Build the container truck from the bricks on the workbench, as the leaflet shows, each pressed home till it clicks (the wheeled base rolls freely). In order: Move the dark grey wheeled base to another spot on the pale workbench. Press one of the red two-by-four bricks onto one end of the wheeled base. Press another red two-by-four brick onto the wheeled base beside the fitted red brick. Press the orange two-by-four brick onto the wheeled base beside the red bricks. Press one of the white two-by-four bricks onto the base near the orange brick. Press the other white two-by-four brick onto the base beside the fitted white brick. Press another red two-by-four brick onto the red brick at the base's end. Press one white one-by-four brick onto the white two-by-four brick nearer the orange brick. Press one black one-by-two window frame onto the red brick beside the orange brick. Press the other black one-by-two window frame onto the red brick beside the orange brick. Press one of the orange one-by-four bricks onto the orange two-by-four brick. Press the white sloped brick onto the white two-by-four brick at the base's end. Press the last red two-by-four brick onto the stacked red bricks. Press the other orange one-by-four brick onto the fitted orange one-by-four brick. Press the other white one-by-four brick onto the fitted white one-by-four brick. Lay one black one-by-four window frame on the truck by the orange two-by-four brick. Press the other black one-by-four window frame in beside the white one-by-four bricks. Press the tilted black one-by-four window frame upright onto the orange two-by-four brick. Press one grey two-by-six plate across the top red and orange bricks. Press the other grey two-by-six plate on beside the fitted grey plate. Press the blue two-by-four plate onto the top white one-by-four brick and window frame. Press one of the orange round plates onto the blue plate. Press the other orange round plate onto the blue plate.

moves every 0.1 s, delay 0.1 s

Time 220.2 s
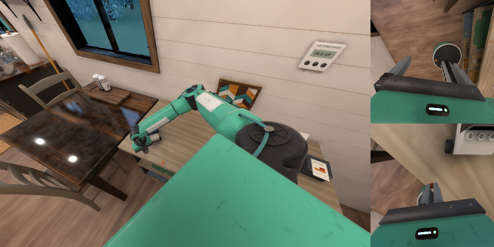C549 R436682353500600500585500553008e518584372 L376577222500600501570499571110e375539131 E454549

R503465544500508500500
R502475551500508500500
R502484550500507500500
R502494539500505500500
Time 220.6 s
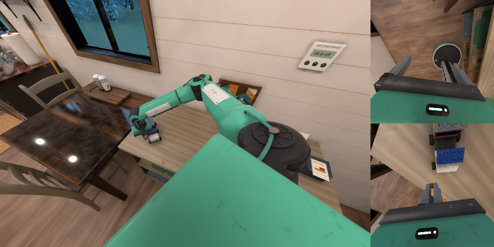C549 R436669370500600500590500544008e522579374 L376577222500600501570499571110e374539131 E454549

R502501527500503500500
R502503514
R501501504501501500500
hold
